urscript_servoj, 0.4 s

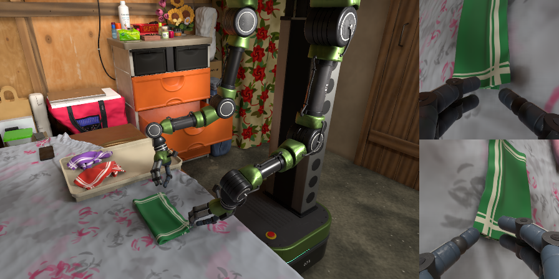R joints 12 6 79 23 -99 -46, 528 -162 519, 41 68 -61, 73 15 66, 21, tips 0 -20 145, 12 18 146, -12 18 147. L joints 4 2 85 24 -92 -28, 538 127 519, 55 -55 -63, -75 2 -66, 21, tips 0 20 145, 12 -18 147, -12 -18 147. Torso joints 399. Base. Camera 947 809 1192, -51 -75 -41, -82 57 0
servoj([0.2012, 0.1060, 1.3723, 0.4000, -1.7235, -0.8081]) # right
rq_move(213) # right
set_thumb([0.000, -0.020, 0.145]) # right
set_index([0.012, 0.018, 0.146]) # right
set_middle([-0.012, 0.018, 0.147]) # right
servoj([0.0700, 0.0320, 1.4765, 0.4127, -1.6023, -0.4803]) # left
rq_move(213) # left
set_thumb([0.000, 0.020, 0.145]) # left
set_index([0.012, -0.018, 0.147]) # left
set_middle([-0.012, -0.018, 0.147]) # left
set_torso([0.399])
set_base([0.000, 0.000, 0.0000])

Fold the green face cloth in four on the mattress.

servoj([0.2078, 0.0459, 1.5321, 0.4544, -1.7815, -0.5594]) # right
set_thumb([0.000, -0.020, 0.146]) # right
servoj([0.1274, -0.0212, 1.6299, 0.3941, -1.6777, -0.4892]) # left
rq_move(214) # left
set_middle([-0.012, -0.019, 0.146]) # left
set_base([0.000, 0.000, -0.0002])
